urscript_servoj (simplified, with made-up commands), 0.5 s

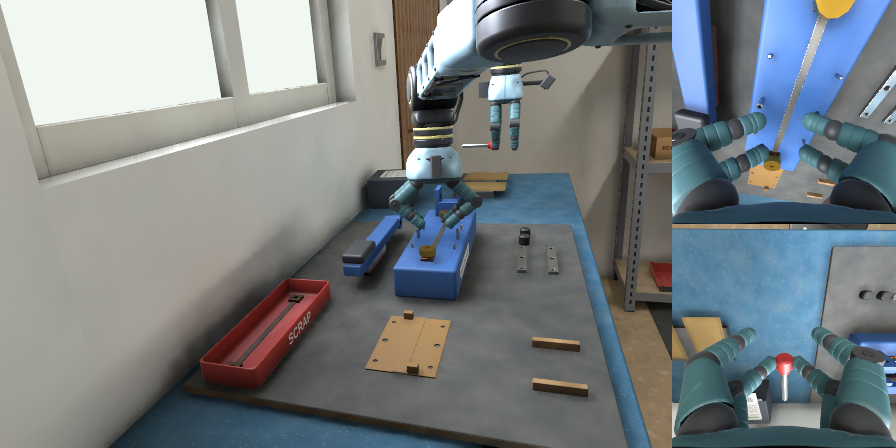R joints 124 36 -127 102 -66 70 128, 483 -162 164, 0 0 -100, -24 97 0, 57, tips 19 -37 131, 19 37 131, -19 16 131, -19 -16 131. L joints 97 40 -110 97 -89 80 -96, 493 193 81, -2 10 -99, -88 -47 -3, 30, tips 19 23 109, 19 -23 109, -19 -23 109, -19 23 108. Torso joints 684. Base. Camera 195 865 336, 56 -77 -30, -82 -56 -10
right: servoj([2.1557, 0.6323, -2.2243, 1.7721, -1.1514, 1.2241, 2.2413])
right: rq_move(124)
right: set_thumb([0.019, -0.037, 0.131])
right: set_index([0.019, 0.037, 0.131])
right: set_middle([-0.019, 0.016, 0.131])
right: set_ring([-0.019, -0.016, 0.131])
left: servoj([1.7005, 0.6973, -1.9134, 1.6845, -1.5521, 1.3959, -1.6741])
left: rq_move(186)
left: set_thumb([0.019, 0.023, 0.109])
left: set_index([0.019, -0.023, 0.109])
left: set_middle([-0.019, -0.023, 0.109])
left: set_ring([-0.019, 0.023, 0.108])
set_torso([0.684])
set_base([0.000, 0.000, 0.0000])

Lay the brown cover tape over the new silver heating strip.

right: servoj([2.1568, 0.6325, -2.2241, 1.7723, -1.1515, 1.2250, 2.2413])
right: rq_move(123)
right: set_middle([-0.019, -0.001, 0.124])
right: set_ring([-0.019, 0.001, 0.124])
left: servoj([1.7278, 0.9337, -1.9423, 1.7900, -1.5665, 1.3824, -1.3830])
left: set_middle([-0.019, -0.022, 0.108])
left: set_ring([-0.019, 0.022, 0.109])
set_base([0.000, 0.000, 0.0003])
